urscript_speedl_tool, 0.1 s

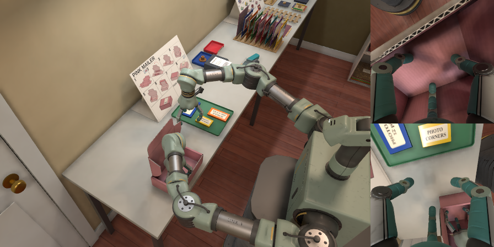R 11 973 899, 0 100 0, 29 0 -96, 85, tips 0 -50 147, 44 25 147, -44 26 147. L -46 1088 649, 0 100 0, -48 0 -88, 85, tips 0 51 147, 45 -25 146, -44 -24 146. Base. Camera 1105, 0 75 66, 100 0 0

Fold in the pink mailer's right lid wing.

speedl(in_tool([0.000, 0.000, 0.000, 0.00, 0.00, 0.00]), a=5) # right
rq_move(102) # right
set_thumb([0.000, 0.000, 0.000]) # right
set_index([0.000, 0.000, 0.000]) # right
set_middle([0.000, 0.000, 0.000]) # right
speedl(in_tool([0.000, 0.000, 0.000, 0.00, 0.00, 0.00]), a=5) # left
rq_move(103) # left
set_thumb([0.000, 0.000, 0.000]) # left
set_index([-0.020, 0.008, 0.004]) # left
set_middle([0.000, 0.000, 0.000]) # left
set_base([0.000, 0.000, 0.00])
